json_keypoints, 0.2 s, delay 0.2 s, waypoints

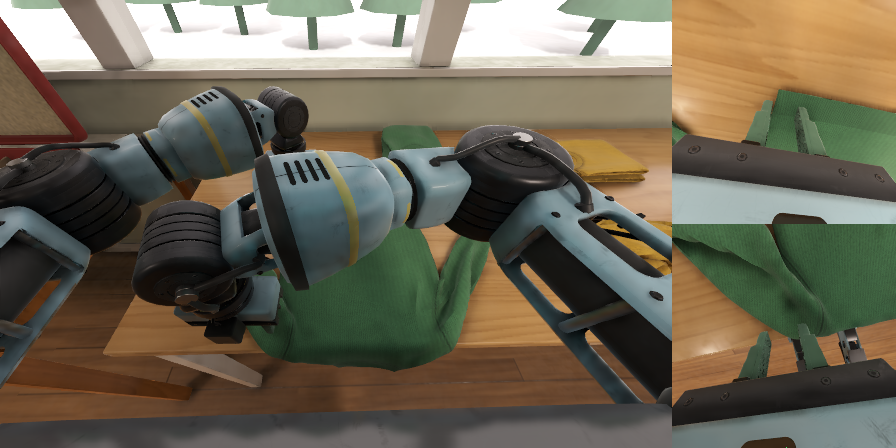R 329 124 46, -1 -1 -100, -2 -100 1, 35. L 631 83 38, 0 0 -100, 0 -100 0, 30. Base. Head -1 50. Camera 217 -2 422, 65 -2 -76, -2 -100 0
{"right": {"points": [329.6, 125.0, 165.7, 329.4, 151.9, 45.5, 328.4, 96.4, 45.9]}, "left": {"points": [630.4, 83.1, 157.9, 630.7, 57.9, 38.0, 630.7, 107.6, 37.9]}, "base": [0.0, 0.0, 0.000], "head": [-0.024, 0.866]}

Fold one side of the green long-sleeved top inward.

{"right": {"points": [329.1, 130.2, 140.4, 329.5, 157.9, 20.4, 328.1, 102.4, 20.5]}, "left": {"points": [632.6, 82.1, 142.9, 632.4, 56.8, 23.0, 632.9, 106.6, 22.9]}, "base": [-0.2, -0.3, 0.000]}
